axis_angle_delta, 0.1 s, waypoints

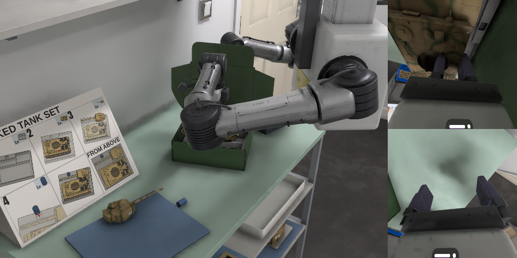R 304 -451 108, 33 0 -94, 0 -100 0, 94. L 345 -109 150, -3 -4 -100, -32 -95 5, 28. Base. Camera 481 1198 832, -5 -87 -49, -100 5 1

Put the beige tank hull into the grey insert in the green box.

right position: 0.0 0.0 0.0; rotation: 0.11 0.89 0.44 0.1
left position: -0.1 -0.3 -0.4; rotation: -0.47 -0.33 0.82 0.1; gripper: 0.0
base: 0.0 0.0 0.0
